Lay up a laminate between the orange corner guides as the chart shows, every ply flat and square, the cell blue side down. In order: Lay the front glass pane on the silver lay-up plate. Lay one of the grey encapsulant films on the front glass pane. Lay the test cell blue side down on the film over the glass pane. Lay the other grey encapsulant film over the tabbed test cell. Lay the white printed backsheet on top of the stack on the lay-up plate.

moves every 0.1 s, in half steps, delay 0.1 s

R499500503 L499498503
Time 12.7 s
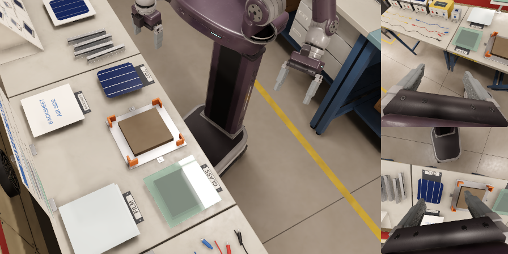C556 R473730496500600500574500433094e491619537 L590720428469573439428524566094e584619489

B499504497
B497513490
R502498499 B495525479
L509502495 B492537470
B490548462
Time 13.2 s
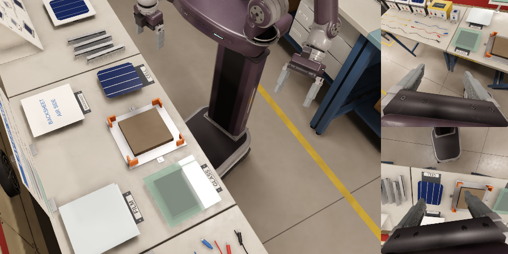C556 R476731496500600500571500430094e495619536 L590719423466573440431524569094e586619486

B489555456
B489560451
B489562450
B489560451
B489556454
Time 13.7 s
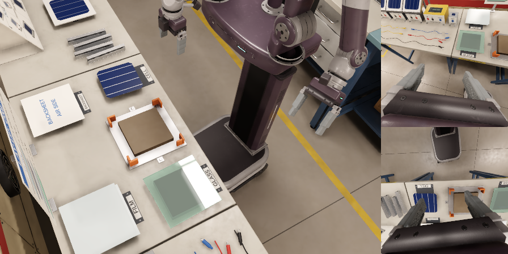C556 R496730491500600500558501419094e520619529 L597719399456573447444524579094e601619464

B490549460
B492540468
B494528477
B497516487
hold
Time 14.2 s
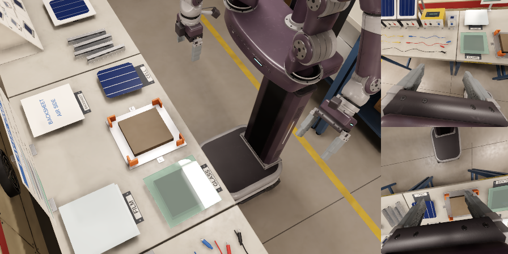C556 R509730485499600501548501412094e538619520 L598720382450573453454523586094e610619444

hold
hold
hold
hold
hold
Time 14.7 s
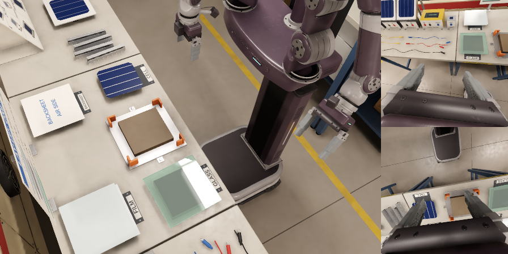C556 R508731486500600500548500412094e539619519 L597719383450573453454524586094e611619443

hold
hold
hold
R499504503 L499502503
R501516502e500516500 L501516502e500516500
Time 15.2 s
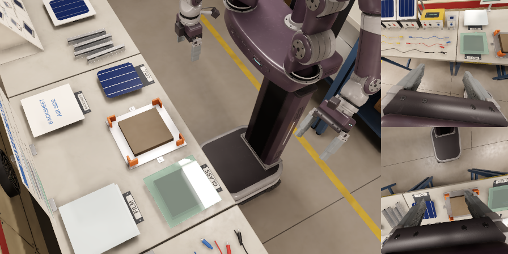C556 R508731485500600500548500412094e539619519 L597719382450573453454524586094e611619443

R500532500e501534502 L501532502e500534500
R500544500e500546500 L500544500e500544500
R499552503e495546496 L498552501e503548494
R499550503e495546496 L499548503e502548495
R499544503e500544500 L501542502e500544500
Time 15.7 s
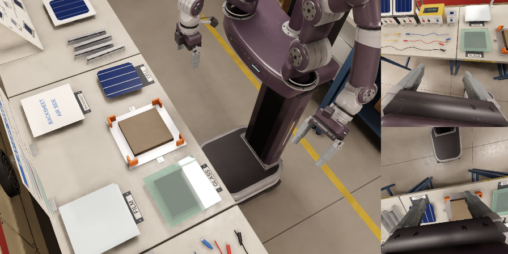C556 R509742485500600501548501412094e538628518 L597731382450573453454524586094e612627441

R501540502e501542502 L501542502e500544500
R501536502e504542503 L499536503e497540504
R501522502e506532508 L499522503e495530512
hold
hold
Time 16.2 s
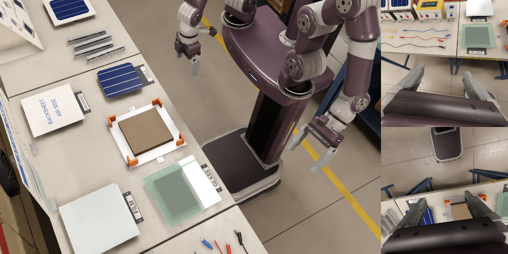C556 R509750485500600500548501412094e539639519 L597739382450573453454524586094e611639443

hold
hold
hold
R490506503499494503460 L499508507503502496460
R478514505497488506460 L499520516508506494460
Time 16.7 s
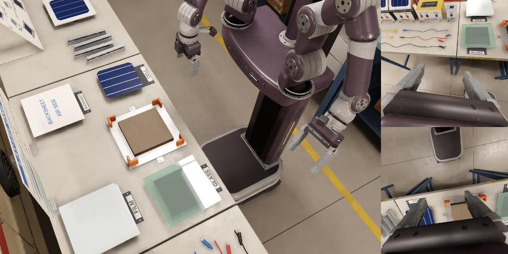C556 R508751485499600500549501413079e539639519 L597740383451574454455523586088e611639442

R459528508492476511460 L499540528517510485460
R443540511490466516460 L500558538524516476460
R427548520490454525474 L504574547527522466466
R415554528491444531500 L515584551526528455500
R413554536494438537500 L524582542518534448500
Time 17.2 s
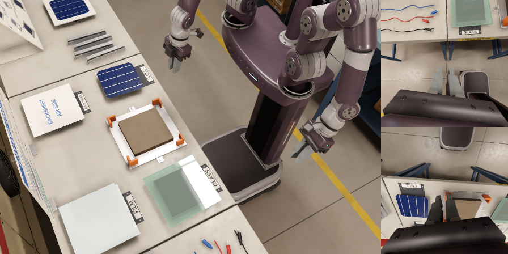C556 R494760488487599491572504431013e532643517 L598754391463589475472514595014e611640436

R417548540496438540500 L529574526509538444500
R432540542501442540500 L522560504498538447500
R440532545503448541500 L515546485488538455500
R449526549507448544500 L496536471478542462500
R453524553511448548500 L470530455468550469500
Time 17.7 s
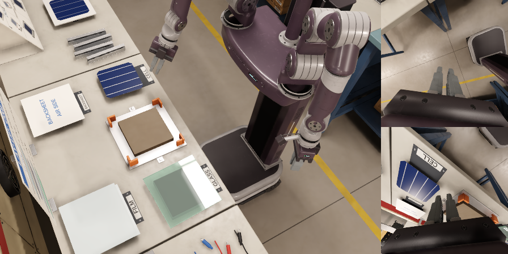C556 R476772498463590476592532476013e521654521 L602772393500598482512517598014e604648424

R460520552515452546500 L443522451464550483500
R472514546518460543500e483522520 L427514459466546495500e477548543
R481508541517466541500 L415510467469544505500
R487504536515472537500 L395506480472544515500
R490500532515476533500 L376504494473546523500e468522494
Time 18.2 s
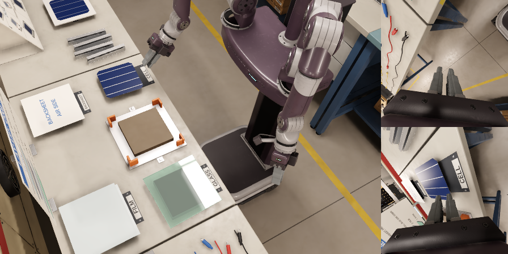C556 R468777510442575468574565516013e514664529 L585777382496589454552541575014e596661432

R495500525513484525500 L367500517479546529500e458516475
R498500517508490516500 L367498535485546532500
R500500509505496509500 L377496550492542536500
L392494560498538535500
L415492557500532531500
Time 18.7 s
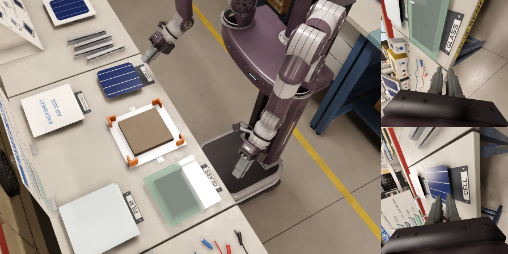C556 R467777514433567467560574530013e511669534 L551777389456575451562565544014e586666430

L436492551504526525500
L457494538505518518500
R500498500 L475496526504512512500
L490496512
hold
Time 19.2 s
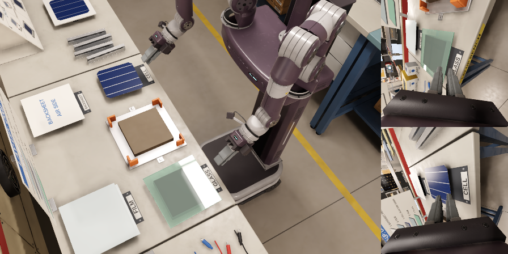C556 R467777514433567467560574529013e511669534 L538776399437568461558574535014e582669430

R503498501 L503498501
hold
hold
hold
Re561508509 Le475498465
R503498501e574510512 Le475496470
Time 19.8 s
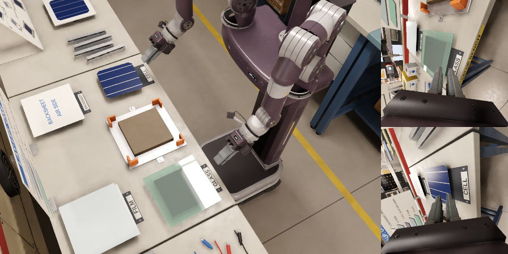C556 R467777514433567467560574529013e511669534 L538776399437567462558574535014e582669430

Re537504506
hold
hold
hold
R501498502 L498510496491500514500
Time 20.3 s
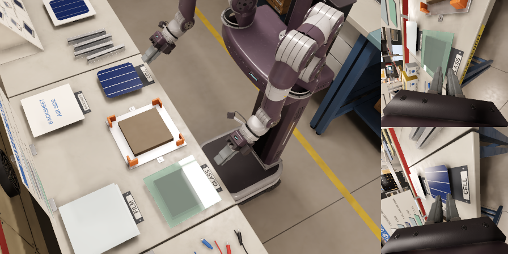C556 R467777514433567467560574530013e520670535 L538776399437567462558574535014e579669426

L496520493484500526500
L496526493483500532500
L496526493483500532500e493592461
L497524495482500530500
L497524495480500531500
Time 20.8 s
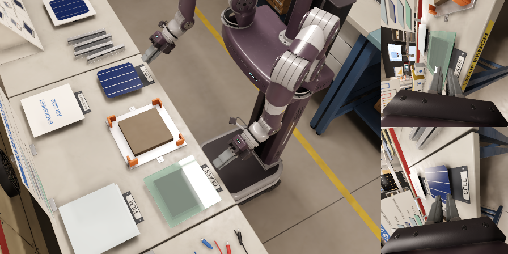C556 R467777514433567467560574530013e521670535 L536782397425548455542587525014e578685420

L497522495481500532500
L499524494483500532500
L490520489483500529500
L479518486485500523500
Re488498499 L471510483490498516500e466550482
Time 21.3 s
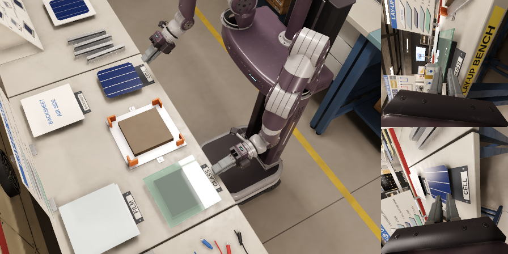C556 R467777514433567467560574530013e521670535 L535788395416518450516598509014e579710415

L471504483496498509500
L471498483497500506500
L475494486496500509500
L487494493497500506500
L497496499
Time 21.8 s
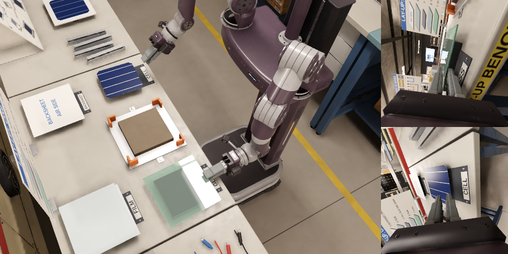C556 R467777514433567467560574530013e520670535 L526789390414505448505600503014e572718414

hold
hold
L503498501500500500486
hold
hold
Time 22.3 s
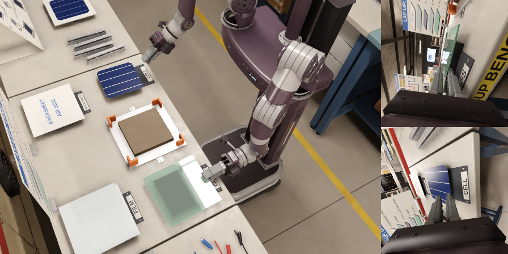C556 R467777514433567467560574530013e520670535 L526789390414505449505600503003e572718414

hold
L501496502500500500500
L500476504497500504500
L495454512495500507500
L479456538494500510500
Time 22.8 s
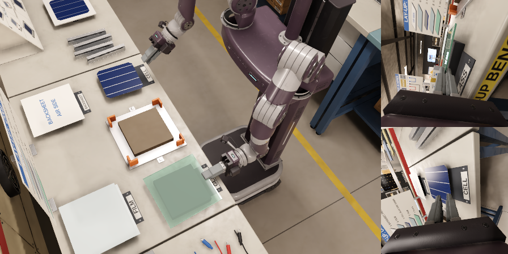C556 R467777514433567467560574530013e520670535 L526786390414504448504600501003e571715415

L462472567496502509500
L450488587
L446492591
L447496593498506501500
L448496592
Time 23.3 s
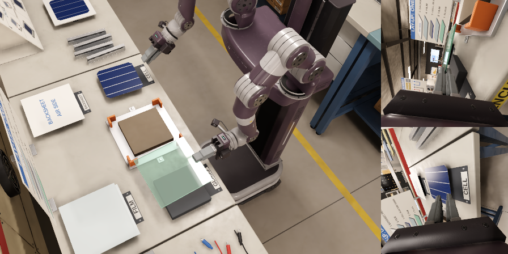C556 R467777514433567468560574530013e520670535 L515782409415500448500600500003e554714438

L449496589499506503500
L449496589
L448496590497506504500
L449496589
L452498586
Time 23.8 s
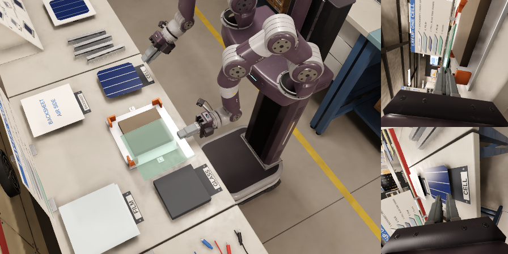C556 R467777515433567467560574530013e520670535 L502782430414500450500600500003e549714460

L457500578499504503500
L467508562
L477514543
L490510521
L500500504501502502500
